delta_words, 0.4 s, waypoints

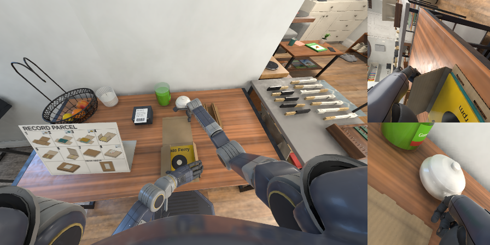R 32 704 532, 1 100 -10, -10 10 99, 27, tips 17 18 107, 16 76 108, 6 43 74, -10 40 66, -22 39 59. L 3 644 157, -2 78 62, -99 5 -11, 96, tips 14 36 107, 21 -129 107, 4 -130 108, -13 -130 104, -31 -125 83. Base. Camera 710, 0 82 57, 100 0 0

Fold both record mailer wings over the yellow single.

R down 8 open 1t500500500i500500500m499500500r500500500l500499500 L left 20 down 13 near 1 tipaway 0t501486511i500519515m500520515r500519515l503518517 B500500500
